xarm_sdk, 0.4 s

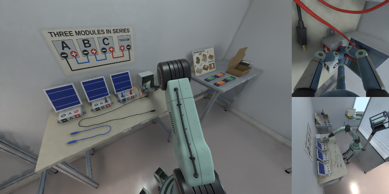R 579 -417 915, 70 -31 -65, 47 -48 74, 0, tips 0 1 137, 12 0 145, -8 8 144. Base. Camera 38 150 1443, 54 -55 -63, -71 -70 0
arm.set_servo_cartesian([578.8, -417.5, 915.5, 131.2, -11.1, 56.6])
arm.set_gripper_position(0)
arm.move_thumb(0.0, 1.4, 136.7)
arm.move_index(11.8, 0.5, 144.9)
arm.move_middle(-7.7, 7.7, 143.5)
base.move(0.0, 0.0, 0.0)

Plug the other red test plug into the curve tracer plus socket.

arm.set_servo_cartesian([577.3, -418.0, 919.6, 131.6, -11.0, 56.3])
arm.set_gripper_position(201)
arm.move_thumb(0.0, -22.9, 146.5)
arm.move_index(23.9, 12.0, 146.9)
arm.move_middle(-23.2, 12.6, 147.0)
